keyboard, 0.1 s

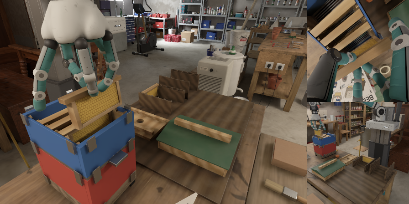R -117 141 332, 7 99 7, 84 -3 -54, 18, tips 0 -18 145, 89 -29 145, 10 13 146, -10 13 146, -89 -29 145. Base. Camera 467, 0 47 88, 100 -1 0

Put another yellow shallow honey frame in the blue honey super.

> f1 x15
